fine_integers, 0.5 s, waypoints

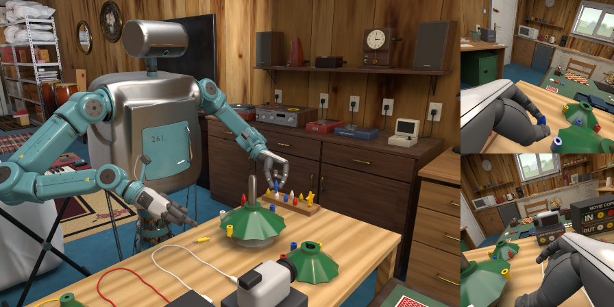R 477 -186 931, 31 76 -57, 93 -37 0, 44, tips 15 6 125, 15 87 126, 6 44 74. L 531 126 941, 48 -66 -58, -81 -59 0, 2, tips 15 -34 124, 16 -59 126, 7 -44 64. Base. Camera 1116 -676 1345, -67 68 -29, 72 70 -2
47716,-18599,93115,-19945,-13461,-10385,4399,1544,632,12484,1512,8697,12578,591,4365,7404,53094,12589,94121,22033,-11182,11393,249,1531,-3395,12435,1570,-5851,12561,660,-4436,6365,0,0,0

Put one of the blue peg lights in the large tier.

47688,-18564,93165,-19932,-13463,-10392,4347,1541,643,12485,1515,8716,12578,593,4395,7413,54914,8487,92716,22020,-11170,11420,53,1614,-4739,12035,1777,-4543,12119,658,-4514,6249,15,-37,-1
